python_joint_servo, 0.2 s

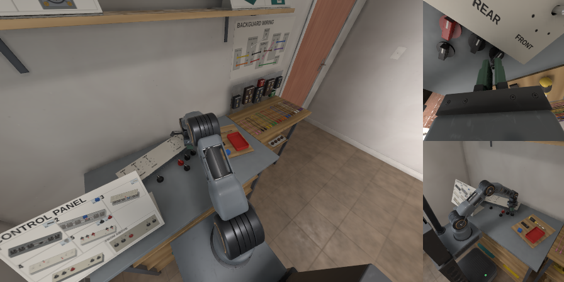R joints 11 53 76 0 52 -71, 608 -101 79, 0 1 -100, 87 -49 0, 9. Torso joints 580. Base. Camera 8 122 750, 59 -39 -71, -54 -84 0
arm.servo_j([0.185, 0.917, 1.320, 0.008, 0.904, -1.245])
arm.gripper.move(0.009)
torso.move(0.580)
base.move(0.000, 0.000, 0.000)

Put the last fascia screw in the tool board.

arm.servo_j([0.282, 0.924, 1.319, 0.007, 0.894, -0.958])
arm.gripper.move(0.000)
